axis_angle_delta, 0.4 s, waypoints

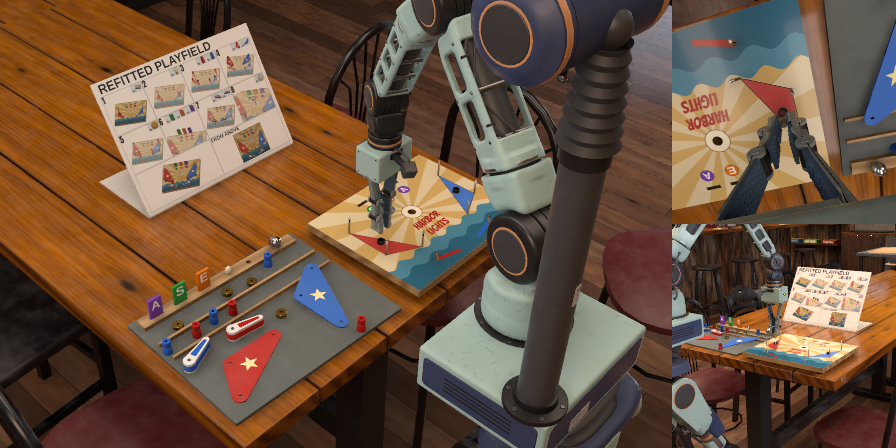R 453 -158 90, 0 0 -100, -1 100 0, 11. Base. Camera -446 907 1154, 55 -57 -61, -72 -69 0

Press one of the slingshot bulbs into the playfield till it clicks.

position: 0.0 -0.1 -0.3; rotation: -0.46 -0.86 -0.23 0.1; gripper: 0.0
base: 0.0 0.0 0.0
